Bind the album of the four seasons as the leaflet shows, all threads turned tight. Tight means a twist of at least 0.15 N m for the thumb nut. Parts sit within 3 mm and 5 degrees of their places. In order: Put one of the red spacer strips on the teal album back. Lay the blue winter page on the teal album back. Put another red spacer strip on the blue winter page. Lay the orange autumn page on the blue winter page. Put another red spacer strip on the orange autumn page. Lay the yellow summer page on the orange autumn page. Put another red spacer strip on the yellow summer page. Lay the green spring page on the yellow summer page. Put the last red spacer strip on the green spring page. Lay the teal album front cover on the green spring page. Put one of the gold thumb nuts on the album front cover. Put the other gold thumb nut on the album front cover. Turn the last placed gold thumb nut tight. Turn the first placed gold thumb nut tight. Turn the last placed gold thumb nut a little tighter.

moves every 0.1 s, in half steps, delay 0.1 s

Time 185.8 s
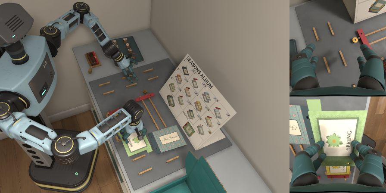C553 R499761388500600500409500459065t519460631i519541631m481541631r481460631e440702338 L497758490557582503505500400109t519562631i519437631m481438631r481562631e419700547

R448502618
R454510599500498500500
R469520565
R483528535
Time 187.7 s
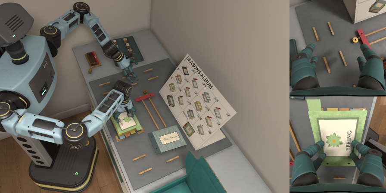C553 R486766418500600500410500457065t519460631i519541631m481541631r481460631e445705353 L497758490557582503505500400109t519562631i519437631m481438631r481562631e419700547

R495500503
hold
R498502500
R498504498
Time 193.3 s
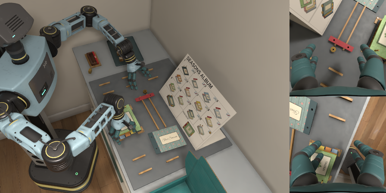C553 R489755380520597483431501427078t519453631i519547631m481547631r481453631e434696327 L509756468539585465433500425108t519562631i519438631m481438631r481562631e432701540

R508502345481460474500 L529516449502554500500
R508506349483460474500 L517522465500536498500e538510461
R506510356487462475500 L507518483500518498500
R505512371488466477500 L501510494500508498500
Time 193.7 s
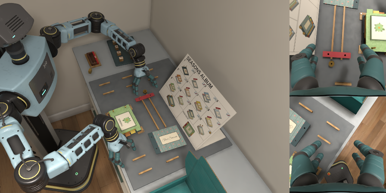C553 R492755353539590479452501412078t519453631i519547631m481547631r481453631e417696310 L514759458523586454411499454108t519562631i519438631m481438631r481562631e442704531

R504512397491472482500 L498502500
R503512423493480484500
R503506456496488491500
hold
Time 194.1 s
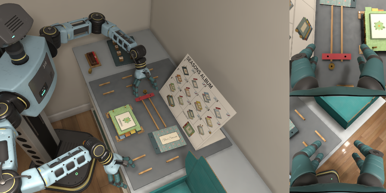C553 R493757333553583483469500405078t519453631i519547631m481547631r481453631e401697302 L515760457522586453409500458108t519562631i519438631m481438631r481562631e443704530

hold
hold
hold
hold
hold
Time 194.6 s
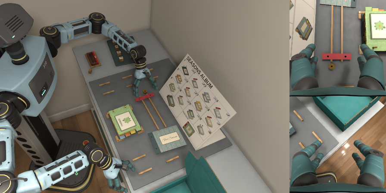C553 R493758331555582483471500404078t519453631i519547631m481547631r481453631e399698301 L515760457522586453409500457108t519562631i519438631m481438631r481562631e443704530

R499498504
hold
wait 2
L500516500
L502536500
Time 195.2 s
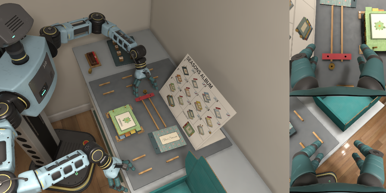C553 R493758331555582483471500404078t519453631i519547631m481547631r481453631e399698301 L515760457522586453410500457108t519562631i519438631m481438631r481562631e443704530

L504556501
L502564500
L500558500
L498546500
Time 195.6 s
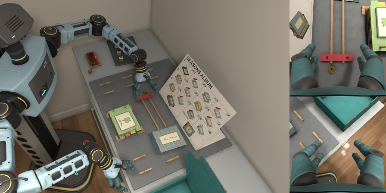C553 R493758331555582483471500404078t519453631i519547631m481547631r481453631e399698301 L516768457522586453409500457108t519562631i519438631m481438631r481562631e444707528

L498528500
hold
L498502502
Lm500501500
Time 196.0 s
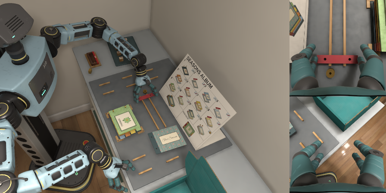C553 R493758331555582483471500404078t519453631i519547631m481547631r481453631e399698301 L516775457522586453409500458108t519562631i519438631m481437631r481562631e444709527

Lr500499500
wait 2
Lt500499500i500502500m500502500r500499500
Lt500488500i500512500m500512500r500488500
Li500512500
Lt500489500i500512500m500512500r500488500
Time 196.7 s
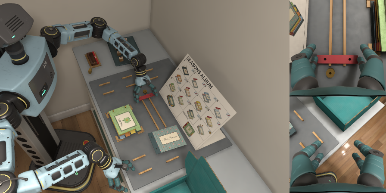C553 R493758331555582483471500404078t519453631i519547631m481547631r481453631e399698301 L516775457522586453410500457102t519559631i519441631m481440631r481561631e444709527

Lt500501500i500501500m500502500r500499500
Lt500500501i500504501m500507502r500494502
Lt500496501i500509502m500513503r500487503
Lt500492501i500513501m500516502r500484502
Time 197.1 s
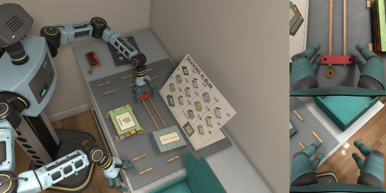C553 R493758331555582483471500404078t519453631i519547631m481547631r481453631e399698301 L516775457522586453410500457086t519552632i519450631m481446631r481555631e444709527

Lm500516502r500484502
hold
Li500503500
hold
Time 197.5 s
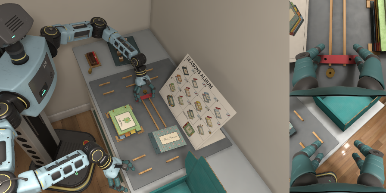C553 R493758331555582483471500404078t519453631i519547631m481547631r481453631e399698301 L516774457522586453410500457067t519545633i519462632m481446631r481555631e444709527

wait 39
L498498500
L498492500
L498484500
L500474500
L498466502
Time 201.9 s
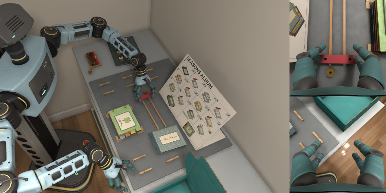C553 R493758331555582483471500404078t519453631i519547631m481547631r481453631e399698301 L516773457522586453410500457066t519545633i519463633m481446631r481555632e444709527

L498462502
L498470502
L498482500
R498500500
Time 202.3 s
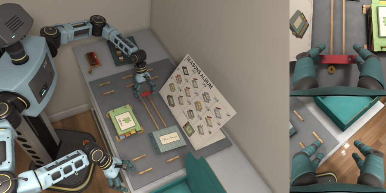C553 R493758331555582483471500404078t519453631i519547631m481547631r481453631e399698301 L516768457522586453410500457066t519545633i519463633m481446631r481555632e443707528

hold
hold
L495496497
L467482481
L436468463
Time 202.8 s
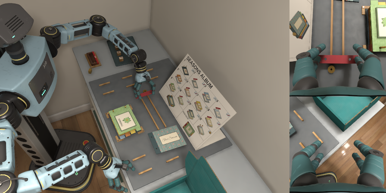C553 R493758331555582483471500404078t519453631i519547631m481547631r481453631e399698301 L515767456522586453410500457066t519545633i519463633m481446631r481555632e443707529

L405462444
L389466435500498500500
L381474430e492486511
L383484430498500500500e497490504
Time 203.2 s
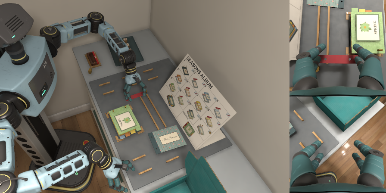C553 R493758331555582483471500404078t519453631i519547631m481547631r481453631e399698301 L500761447523586454410501456066t519544633i519463633m481446631r481555632e441704532

L393492434
L409502445
L438516463
L465528481
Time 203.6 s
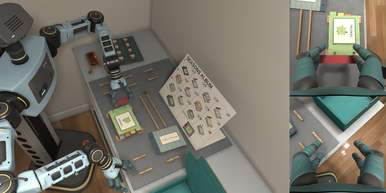C553 R493758331555582483471500404078t519453631i519547631m481547631r481453631e399697302 L482760436524585453410501456066t519544633i519463633m481446631r481555632e440703532

L485524493
hold
L498502502
hold
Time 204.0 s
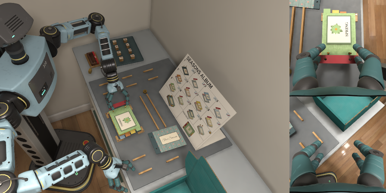C553 R493758331555582483471500404078t519453631i519547631m481547631r481453631e399697302 L479764434523585453410501457066t519544633i519463633m481446631r481555632e441705531

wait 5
Rt500488500i500512500m500512500r500488500 L499500494498500498500
Rt500476497i500524497m500524497r500476497 L501502486496500497500
Rt500472493i500529493m500529493r500472493 L502502480495500497500
L502502480495500497500
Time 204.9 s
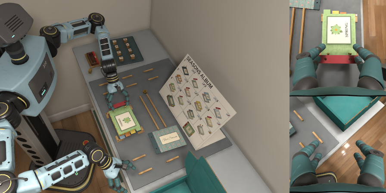C553 R493758331555582483471500404098t519442631i519556631m481556632r481443631e399697301 L480764434524585452410501457066t519544633i519463633m481446631r481555632e441706531

L501502484496500497500
Ri500505497r500495497 L500502490
L499500496498500498500
Rm500501499
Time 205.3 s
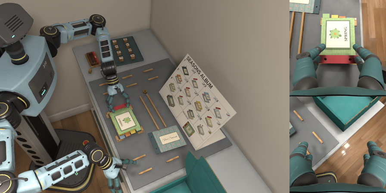C553 R493758331555582483471500404112t519423624i519577625m481577625r481424625e399697301 L480764430525583450410501457066t519544633i519463633m481446631r481555632e443707529

L498500502
L498502502
L498504500
L498506500
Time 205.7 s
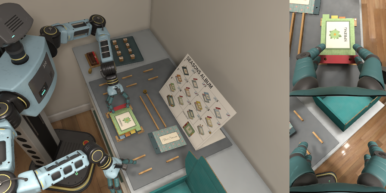C553 R493758331555582483471500404112t519423624i519577624m481578624r481423624e399697301 L480765430525583450410502457066t519544633i519463633m481446631r481555632e442707529

L498508500
L498508502
L498510502
L498510502
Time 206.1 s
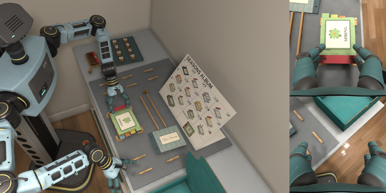C553 R493758331555582483471500404112t519423624i519577624m481578624r481423624e399697301 L480766430525583450410502457066t519544633i519463633m481446631r481555632e442708529

L498512502
L498512502
L498510502
hold
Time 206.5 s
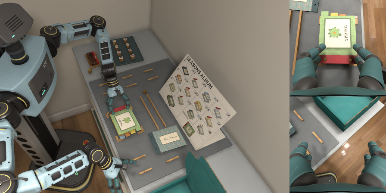C553 R493758331555582483471500404112t519423624i519577624m481578624r481423624e399697301 L480768430525583450410501457066t519544633i519463633m481446631r481555632e442709529

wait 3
Li500499501
Lt500504500i500494501m500510502r500490502
Lt500512500i500483500m500500501r500500501
Lt500517499i500477498m500492500r500507500
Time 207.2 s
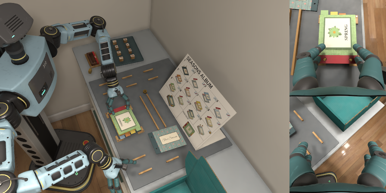C553 R493758331555582483471500404112t519423624i519577624m481578624r481423624e399697302 L480769430525583450410501457067t519545633i519461633m481446632r481555632e442709529

Lt500514498i500480497m500491499r500509499
Li500488498r500509499
Lr500507498
L498496500m500499500r500505499
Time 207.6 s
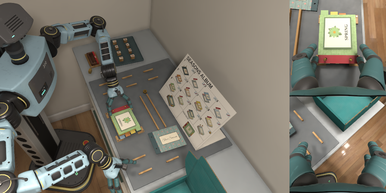C553 R493758331555582483471500404112t519423624i519577624m481578624r481423624e399697302 L480769430525583450410501457106t519562631i519440631m481439631r481561632e442709529

Li500499500
L500494502r500499500
L500494502
L498492502r500497501
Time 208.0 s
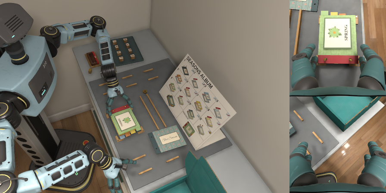C553 R493758331555582483471500404112t519423624i519577624m481578624r481423624e399697301 L480768430525583450410501457109t519563631i519438631m481437631r481566631e442709529

L498492502
L498494502r500499500
L498494502
hold
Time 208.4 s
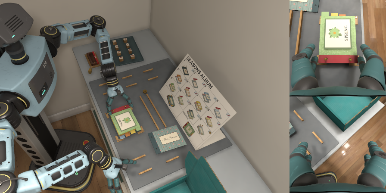C553 R493758331555582483471500404112t519423624i519577624m481578624r481423624e399697301 L480767430525583450410502457109t519563631i519437631m481438631r481563631e442708529

L498496500
hold
hold
hold
L498486502
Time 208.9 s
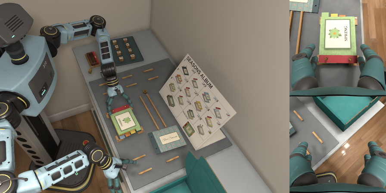C553 R493758331555582483471500404112t519423624i519577624m481578624r481423624e399697301 L480767430525583450410502457109t519563631i519437631m481438631r481563631e442708529

L498472502
L498464502
L498468502
L498478502
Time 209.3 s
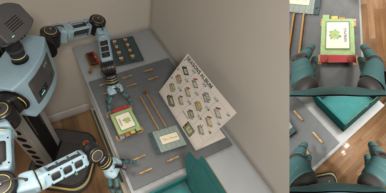C553 R493758331555582483471500404112t519423624i519577624m481578624r481423624e399697301 L480763430525583450410502457109t519563631i519437631m481438631r481563631e442707530

hold
hold
hold
B500500501
B501499507
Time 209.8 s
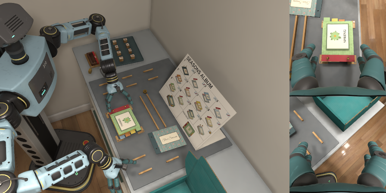C553 R493758331555582483471500404112t519423624i519577624m481578624r481423624e399697301 L480760430525583450410502457109t519563631i519437631m481438631r481563631e442706530

B503498519
B506497534
B508496548
B510494559
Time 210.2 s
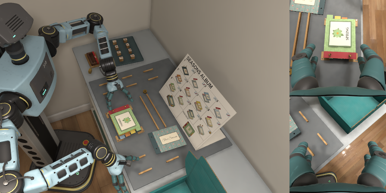C553 R499758337556582486475500403112t519423624i519577624m481578624r481423624e406697302 L480760435528583451412502452109t519563631i519437631m481438631r481563631e438706533

L500500502 B511494568
B513493574
B513493576
B513493576
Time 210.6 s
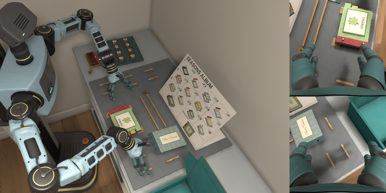C553 R518758360557582497494500400112t519423624i519577624m481578624r481423624e434697309 L482760453537583458423502436109t519563631i519437631m481438631r481563631e421706541

B512494573
B511494568
B510495559
B508496548
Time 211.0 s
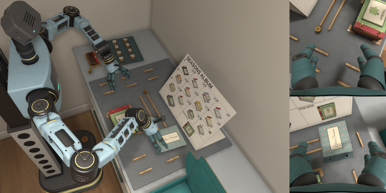C553 R534758391556582509516500401112t519423624i519577624m481578624r481423624e462697323 L479761474545583466438501421109t519563631i519437631m481438631r481563631e401706547

B506497534
B503498520
hold
hold
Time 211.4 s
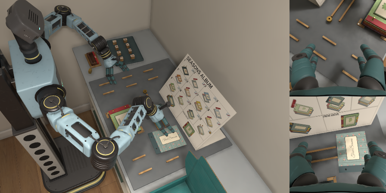C553 R540758408555582515526500403112t519423624i519577624m481578624r481423624e476697332 L475761484548583471447501415109t519563631i519437631m481438631r481563631e390706548

hold
hold
hold
R503500486495498513500
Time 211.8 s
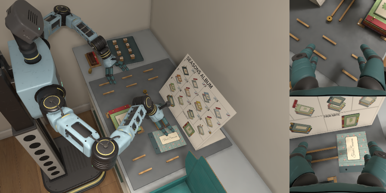C553 R539758407555582515526500404112t519423624i519577624m481578624r481423624e476697332 L475760484548583471447502415109t519563631i519437631m481438631r481563631e390706548

R508500471490496529500
R513500454486494548500
R517506446482494560500
R518510442481492566500
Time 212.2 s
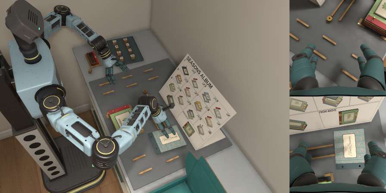C553 R541759403543590512528499404112t519423624i519577624m481578624r481423624e476697333 L475760484548583471447502415109t519563631i519437631m481438631r481563631e390706548

R517516446480492561500
R510520459484494548500
R505526474489496533500
R501520486
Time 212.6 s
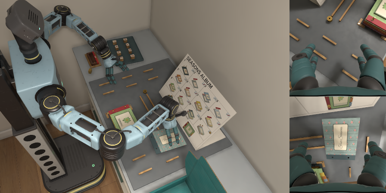C553 R543762394507600503533500405112t519423624i519577624m481578624r481423624e482696342 L475761484548583471447502415109t519563631i519437631m481438631r481563631e390706548

hold
hold
hold
hold
